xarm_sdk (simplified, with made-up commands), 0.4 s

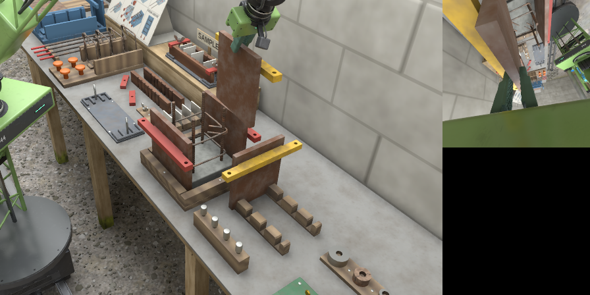R 918 38 464, -36 33 -88, -67 -74 0, 14. Base. Camera 1168 -975 950, -21 77 -61, 95 30 5
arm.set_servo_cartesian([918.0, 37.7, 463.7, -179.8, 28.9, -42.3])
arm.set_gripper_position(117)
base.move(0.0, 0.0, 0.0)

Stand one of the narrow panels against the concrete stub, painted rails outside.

arm.set_servo_cartesian([880.0, 54.8, 463.8, -179.9, 28.9, -24.9])
arm.set_gripper_position(0)
base.move(0.1, 0.0, 0.0)
